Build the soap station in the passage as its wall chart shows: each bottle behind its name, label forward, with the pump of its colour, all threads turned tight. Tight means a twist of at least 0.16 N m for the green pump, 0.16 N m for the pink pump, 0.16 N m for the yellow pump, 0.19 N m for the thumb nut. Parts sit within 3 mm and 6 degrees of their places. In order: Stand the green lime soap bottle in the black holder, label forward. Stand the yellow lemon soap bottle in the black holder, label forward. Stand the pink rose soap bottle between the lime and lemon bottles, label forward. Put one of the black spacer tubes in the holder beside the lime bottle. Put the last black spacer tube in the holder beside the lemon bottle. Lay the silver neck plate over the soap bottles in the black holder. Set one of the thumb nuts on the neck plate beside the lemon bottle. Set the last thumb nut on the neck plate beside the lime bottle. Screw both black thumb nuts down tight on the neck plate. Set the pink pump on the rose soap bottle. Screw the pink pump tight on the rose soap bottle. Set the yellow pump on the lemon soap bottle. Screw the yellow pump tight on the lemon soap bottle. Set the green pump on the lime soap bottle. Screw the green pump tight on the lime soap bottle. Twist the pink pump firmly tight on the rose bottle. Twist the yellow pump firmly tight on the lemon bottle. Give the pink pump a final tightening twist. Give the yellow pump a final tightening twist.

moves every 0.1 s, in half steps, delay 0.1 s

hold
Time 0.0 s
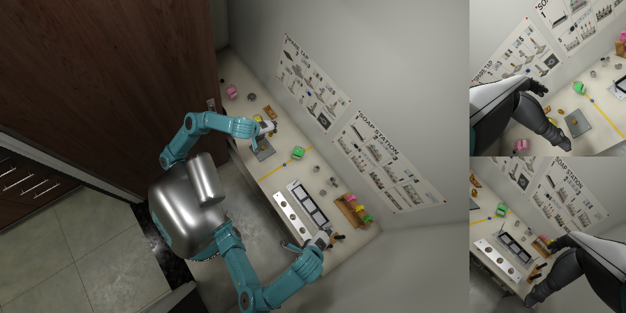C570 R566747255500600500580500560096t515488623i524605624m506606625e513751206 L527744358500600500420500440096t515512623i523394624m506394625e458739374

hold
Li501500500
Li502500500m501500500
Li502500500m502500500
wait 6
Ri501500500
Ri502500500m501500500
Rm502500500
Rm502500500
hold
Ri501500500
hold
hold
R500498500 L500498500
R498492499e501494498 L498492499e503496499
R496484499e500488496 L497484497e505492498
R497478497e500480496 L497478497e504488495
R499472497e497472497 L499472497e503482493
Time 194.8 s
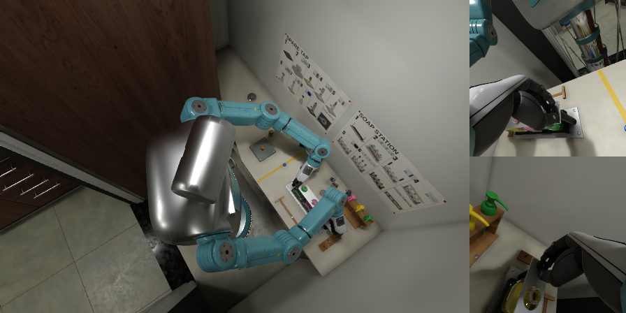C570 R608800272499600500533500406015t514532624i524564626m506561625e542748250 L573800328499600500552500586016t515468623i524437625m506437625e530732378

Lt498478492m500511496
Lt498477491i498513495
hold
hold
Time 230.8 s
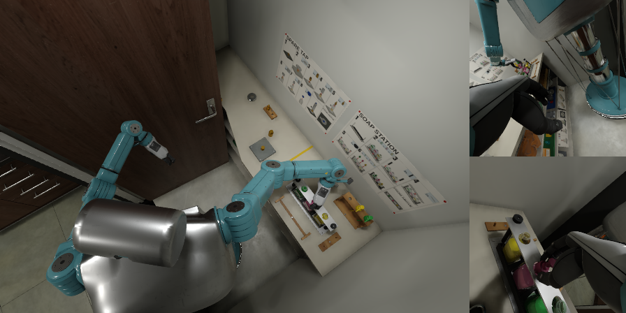C570 R591800300498600497450497413022t512528624i525564625m507565625e533739317 L414779349503600498413503549045t516483625i524424626m506423626e371730299

Rt501497500i500504500m500503500
hold
Rm500502500
Rt501499500
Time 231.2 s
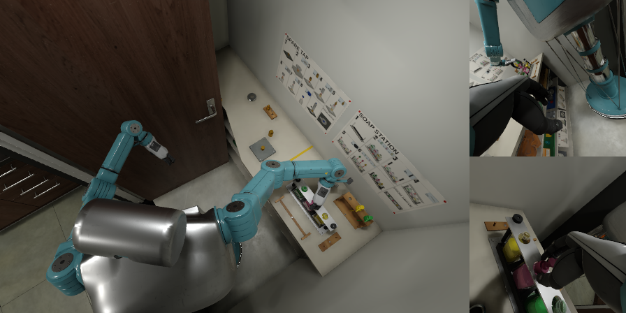C570 R590800300498600497450497413028t513525624i525568625m507568625e533739317 L414779349503600498413503549045t516483625i524424626m506423626e371730299

R500500500500496500500t501499500i499501500
R502500500500484500500t501500500
R502500498500464500500
R500502498500434500500e432532504
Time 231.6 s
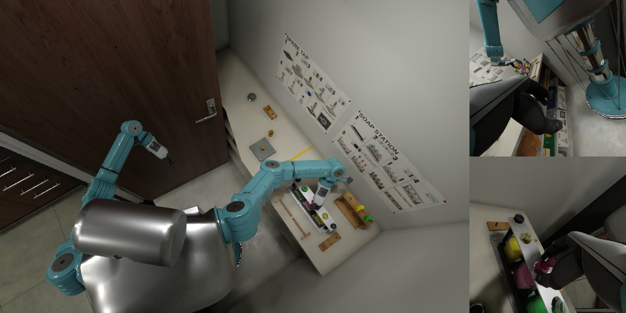C570 R591800300498600497458497409029t514525624i524569625m507569625e529741317 L414779349503600498413503549045t516483625i524424626m506423626e371730299

R498502500500406500500t501500500
R498500500500392498500
R498498500500388498500
R498500498500392500500
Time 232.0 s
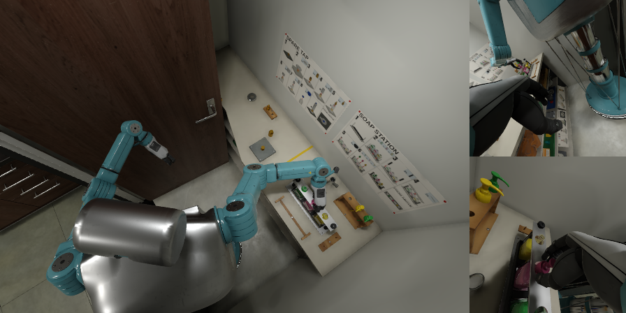C570 R591800300501600497526497403029t515525624i524569625m507569625e508751313 L414779349503600498413503549045t516483625i524424626m506423626e371730299

R500500498498406500500
R500498498498446500500
R500500500500482500500
hold
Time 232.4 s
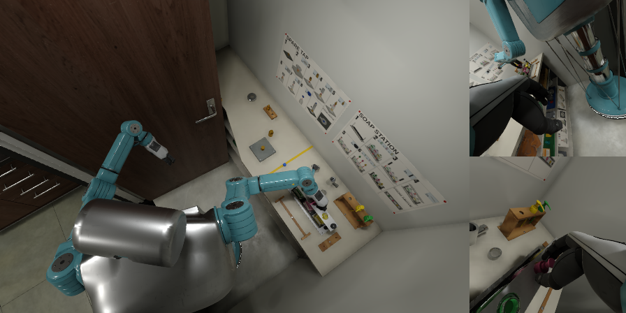C570 R590800299502600497572496430029t515525624i524569625m507569625e499757306 L414779349503600498413503549045t516483625i524424626m506423626e371730299

hold
hold
hold
hold
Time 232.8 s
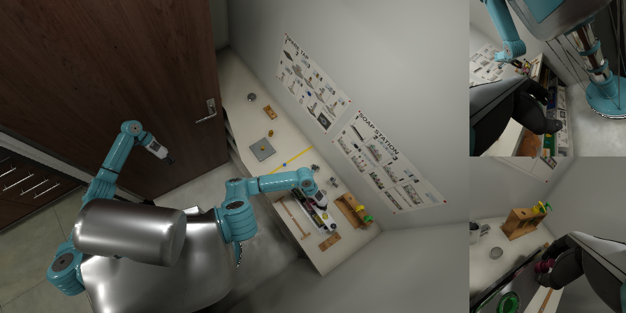C570 R591800300503600498572497431029t515525624i524569625m507569625e499757305 L414779349503600498413503549045t516483625i524424626m506423626e371730299

Rm500499500
Rt500504500i500496500m500495500
hold
Ri500496500m500495500
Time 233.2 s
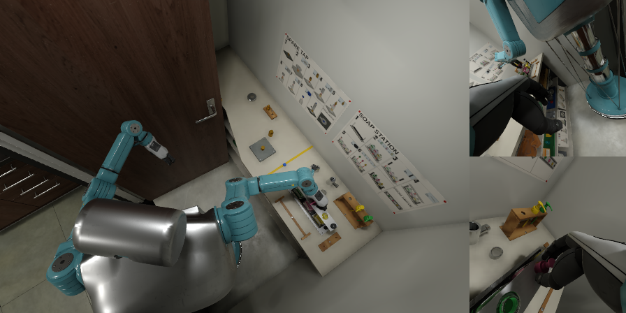C570 R591800300502600498572497431028t515525624i524569625m507567625e499757306 L414779349503600498413503549045t516483625i524424626m506423626e371730299

Rt500503500i500496500m499500500
Rt500498500i500496500m500501500
Rt501506498i500497499m500495498
Rt502518494i499493497m500490496
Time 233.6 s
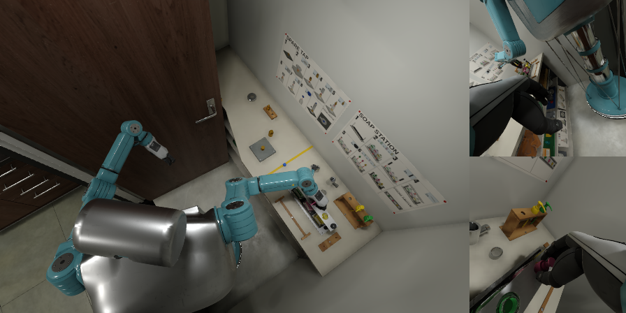C570 R591800300502600498572497431022t515528624i524565626m506565625e499757306 L414779349503600498413503549045t516483625i524424626m506423626e371730299

Rt502518495
Rt502520494i498492497m499491496
R500500498t502520494i498491497m499490496
R500500498500502500500t502521493i498489497m499489496
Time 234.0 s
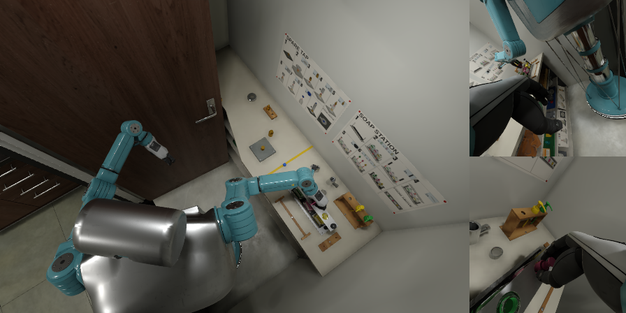C570 R591800300502600498572497431018t516530623i524564625m506563625e499757306 L414779349503600498413503549045t516483625i524424626m506423626e371730299

R500500498500504500500
R500500500500512500500
R500500500500520500500
R500500500500532500500t502522492m500488495
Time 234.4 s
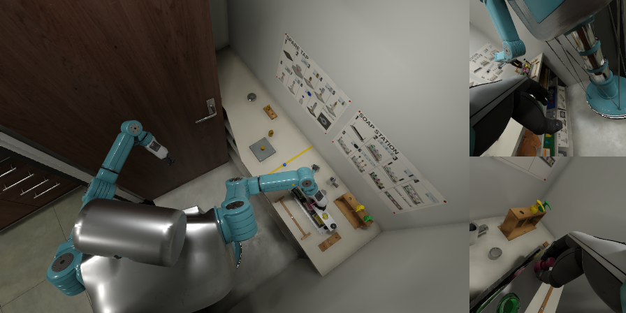C570 R591800299502600498569497428018t515530624i523564625m506563625e499756306 L414779349503600498413503549045t516483625i524424626m506423626e371730299

R500500500500544500500t503524492i499489497
R500500500498552500500t504522492
R498500500498554500500t506521493i498491497m499488495
R498500498500556500500t508520493i498492497m499488495
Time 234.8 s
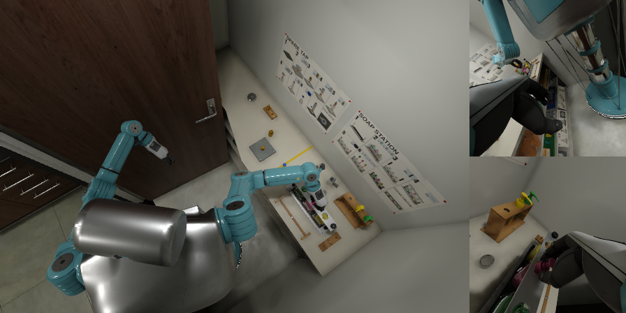C570 R591800300502600497545496411017t511531623i524562625m507564625e506752312 L414779349503600498413503549045t516483625i524424626m506423626e371730299

R498500498500558500500t509518494i498493497m499488495
R498500500500558500500t510518495i498493498m499489496
R500500500500558500500
R500500500500558500500t511517495
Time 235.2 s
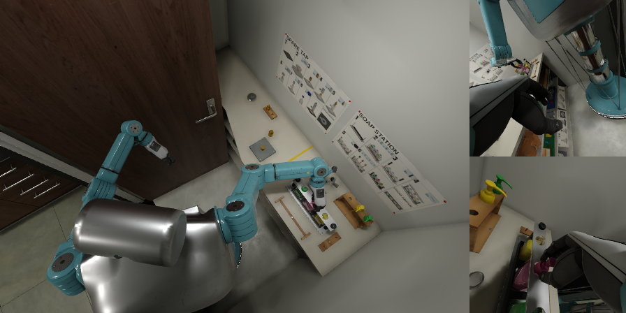C570 R591800299500600496500496400016t509531623i524563625m506563625e519745318 L414779349503600498413503549045t516483625i524424626m506423626e371730299

R500500500500558500500t513516495m500491496
R500500500502542500500t514513497i498495499m500493497
Rt515514496i498495498
Rm499491496
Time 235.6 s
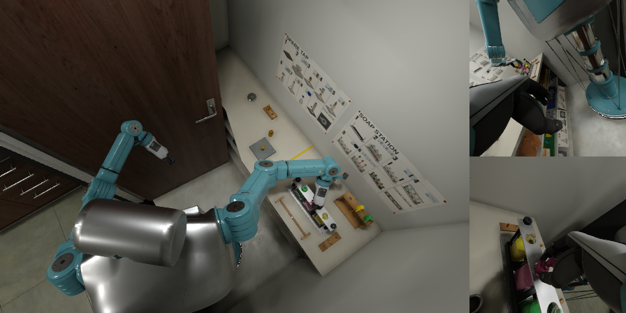C570 R591800299499600496468496405017t508531623i524562625m506564625e527741318 L414779349503600498413503549045t516483625i524424626m506423626e371730299

hold
Rt515516495i498494498m500490496
Rt515518494i498492497m500489495
Rt515519494
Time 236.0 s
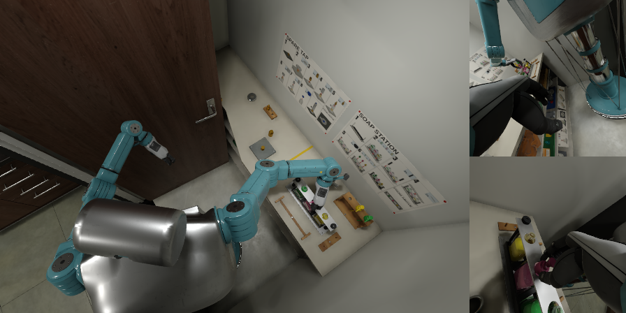C570 R591800299499600497467497406017t510531623i524563625m506563625e528741318 L414779349503600498413503549045t516483625i524424626m506423626e371730299

hold
Rt509511497i498495499m500494498
Rt501501500i499500500m500499500
Rt500499500i500501500m500501500
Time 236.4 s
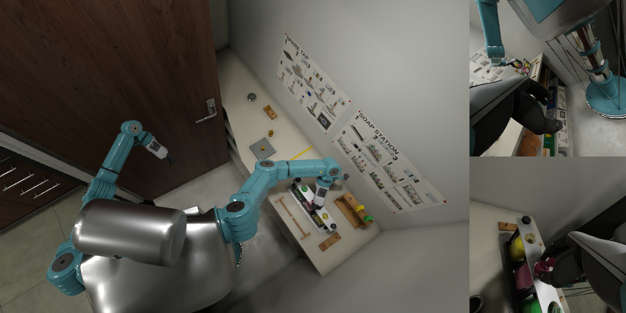C570 R591800299499600497467497406018t510530623i525563625m507564625e527741318 L414779349503600498413503549045t516483625i524424626m506423626e371730299

Rt501498500i500502500m500501500
Rt501498500i500502500m500502500
Rt501498500i500502500m500503500
Rt501497500i500504500m500503500
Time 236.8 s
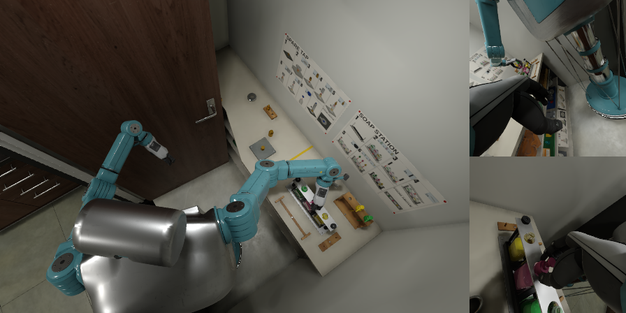C570 R591800299499600497467497406022t510528624i525565625m507565625e528741318 L414779349503600498413503549045t516483625i524424626m506423626e371730299

Ri500503500m500503500
Rt502498500
Rt503499501i499501501m500502500
R500500500500492500500t503499501
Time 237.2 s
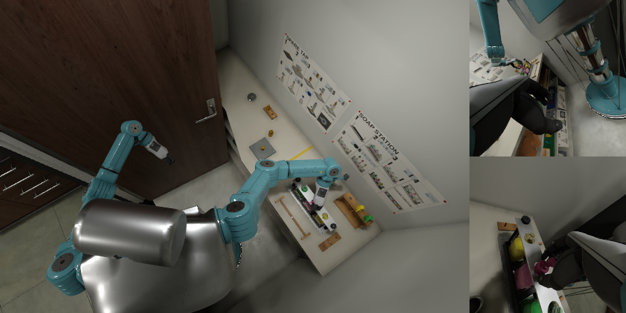C570 R591800299499600497466497406029t512525624i525568625m507569625e528741318 L414779349503600498413503549045t516483625i524424626m506423626e371730299

R500500500500472500500t503499501
R500500500500448500500i500501500
R498500500500428500500t501500500
R498498500500432500500
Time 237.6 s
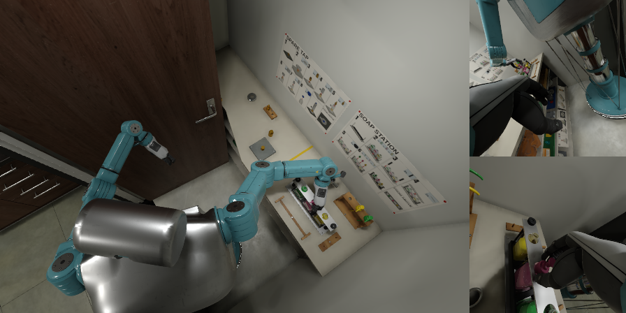C570 R591800300500600497493497400031t515524625i524570626m507570626e518746317 L414779349503600498413503549045t516483625i524424626m506423626e371730299

R500498500498462500500
hold
hold
R500502500500500500500
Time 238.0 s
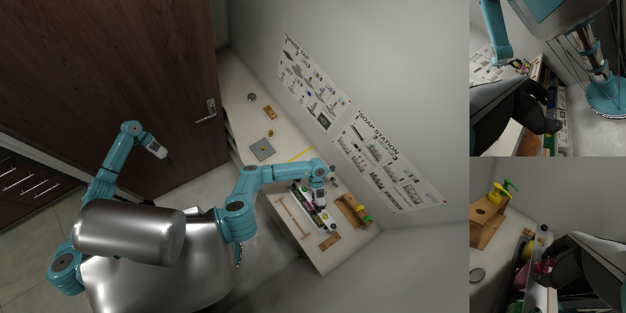C570 R591800300501600496518496402031t515524625i524570626m507570626e513748316 L414779349503600498413503549045t516483625i524424626m506423626e371730299

hold
hold
hold
Rt500504500i500496500m500496500
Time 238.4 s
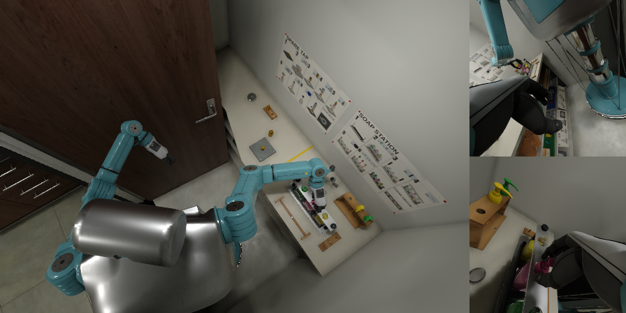C570 R591800300501600496518496402031t515524625i524570626m507570626e513748316 L414779349503600498413503549045t516483625i524424626m506423626e371730299

Rt501505499i499497499m500497499
Rt501515496i499492498m499493497
Rt500501500i500499500m500499500
Rt500508498i500495499m500496499
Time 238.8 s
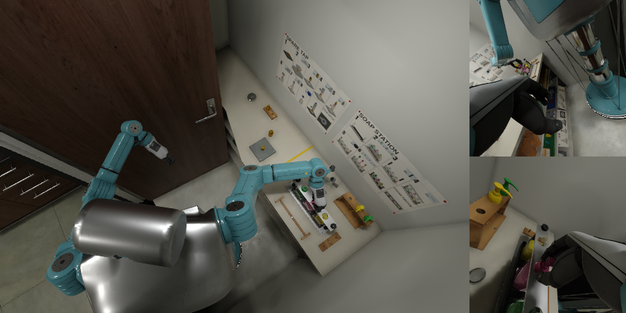C570 R591800300501600496518496402022t515529624i524566625m506566624e513748316 L414779349503600498413503549045t516483625i524424626m506423626e371730299

Rt501516496i499491498m500492498
R500500498500498500500t502520494i498490498m499491497
R500500498500488500500t502517495
R500502498500478500500t501509498i499495499m500496499
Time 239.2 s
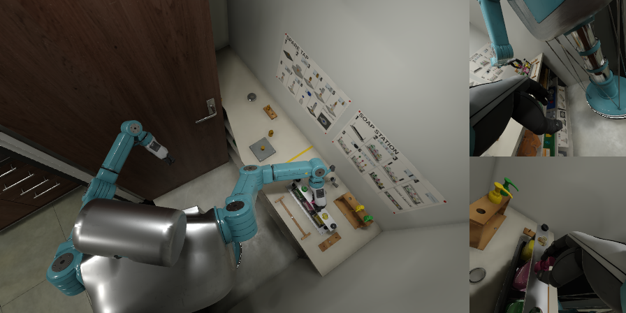C570 R591800299501600496518496402019t515531624i524565625m506564624e513749316 L414779349503600498413503549045t516483625i524424626m506423626e371730299

R500502500500476500500t501506499i500496499m501498500
R500502500500478500500t500505499m501499500
R500502500500486500500t499505499i500497499m500499500
R500502500500494500500t499504499m500500499
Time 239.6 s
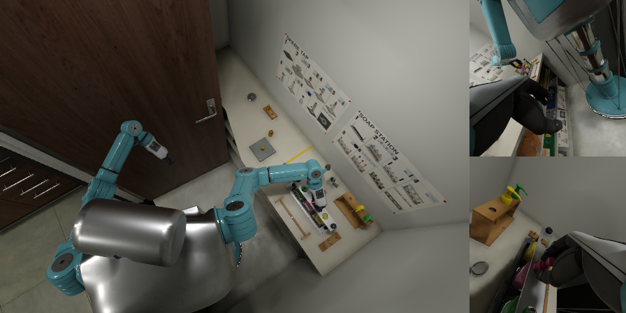C570 R591800299501600496534496406020t516529624i524565625m506564625e509751314 L413779349503600498413503549045t516483625i524424626m506423626e371730299

Rt499502499i500498499m500501500
hold
hold
R500500500t500504499m500499500
